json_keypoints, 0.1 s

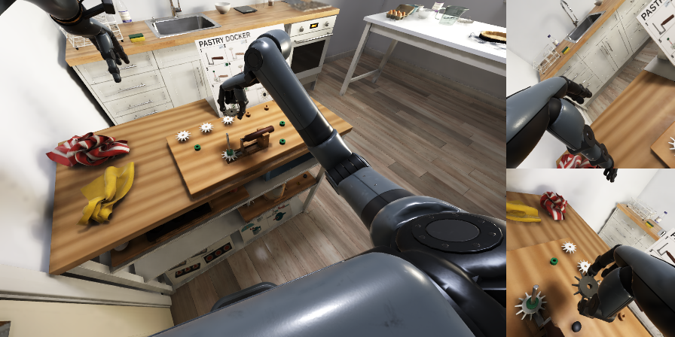R 627 -118 162, -9 11 -99, 77 64 1, 21, tips 16 20 123, 26 71 125, 6 44 65, -13 42 58. L 770 173 280, 0 0 -100, -100 0 0, 96, tips 17 13 122, 29 -106 123, 6 -107 125, -18 -107 121. Camera 122 -23 522, 58 -19 -79, -31 -95 0
{"right": {"points": [637.5, -131.2, 281.0, 611.5, -130.5, 162.1, 642.9, -104.6, 162.4], "thumb": [16.2, 20.3, 123.1], "index": [25.7, 70.8, 124.8], "middle": [5.6, 44.2, 64.9], "ring": [-13.5, 42.4, 57.8]}, "left": {"points": [770.2, 173.4, 399.8, 712.1, 173.3, 279.9, 828.1, 173.4, 279.8], "thumb": [16.9, 12.6, 122.0], "index": [29.1, -106.0, 123.5], "middle": [5.6, -106.9, 124.6], "ring": [-18.0, -107.0, 121.0]}}

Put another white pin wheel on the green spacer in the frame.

{"right": {"points": [603.1, -104.1, 300.9, 582.1, -101.7, 182.1, 600.5, -83.3, 182.0], "thumb": [17.3, 28.1, 122.1], "index": [24.7, 64.0, 122.8], "middle": [5.6, 45.0, 64.2], "ring": [-13.3, 42.2, 57.8]}, "left": {"points": [770.1, 173.7, 399.8, 712.1, 173.7, 279.8, 828.1, 173.7, 279.9]}}
